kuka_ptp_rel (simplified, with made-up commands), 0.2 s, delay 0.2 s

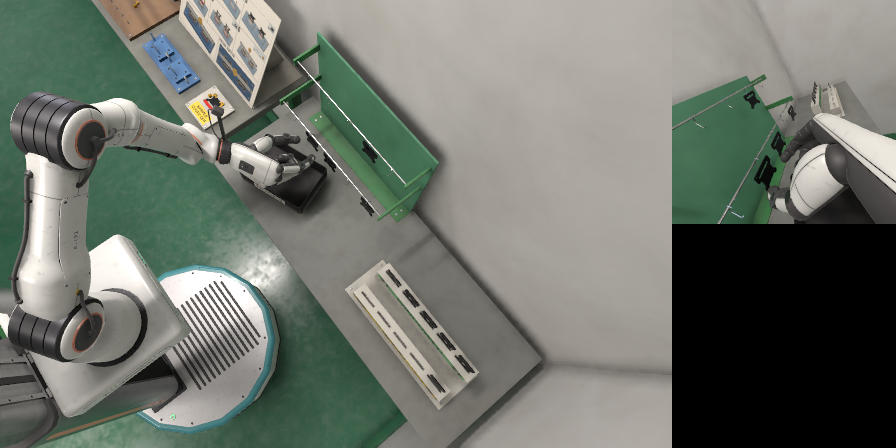R joints -34 47 112 107 -79 73, 679 122 150, 89 -4 -45, -3 -100 3, 28, tips 21 32 176, 22 101 178, 9 62 105, -14 57 94, -31 56 84. Torso joints 578. Base. Camera 434 -340 1186, 18 22 -96, 79 -61 0

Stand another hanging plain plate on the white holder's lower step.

PTP_REL {A1 0.63, A2 0.66, A3 -1.68, A4 -0.28, A5 0.43, A6 -1.24}
GRIP(28.0)
